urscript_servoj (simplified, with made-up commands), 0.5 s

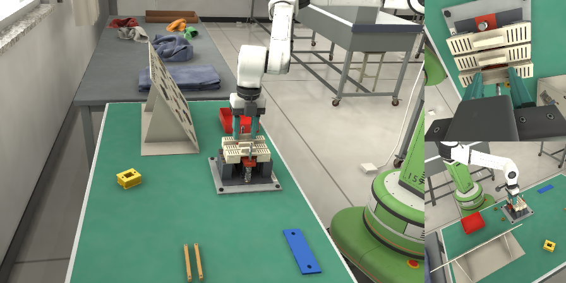R joints 58 88 -117 105 80 -65 -19, 824 -135 126, 0 0 -100, 93 -36 0, 43. Torso joints 523. Base. Camera 1409 638 639, -46 -74 -49, -86 50 4
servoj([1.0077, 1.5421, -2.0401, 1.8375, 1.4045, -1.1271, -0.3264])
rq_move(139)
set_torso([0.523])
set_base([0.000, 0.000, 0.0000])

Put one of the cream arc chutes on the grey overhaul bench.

servoj([1.0082, 1.6310, -1.9440, 1.9206, 1.4972, -1.2003, -0.2865])
rq_move(165)
set_torso([0.526])
